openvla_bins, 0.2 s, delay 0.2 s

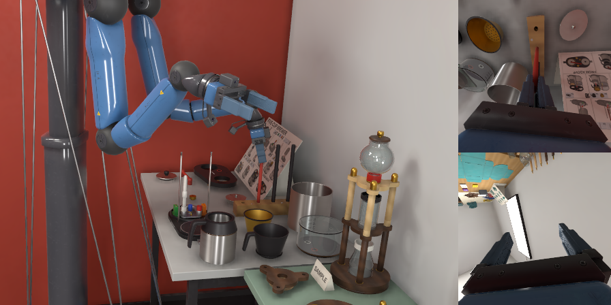R 68 -97 1208, 79 40 -46, 57 -19 80, 94. L 122 23 1984, 20 94 27, 0 -27 96, 10. Base. Camera 781, 7 -96 -28

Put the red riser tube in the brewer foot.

128 128 128 128 128 128 255 127 107 121 128 128 128 1 128 128 128
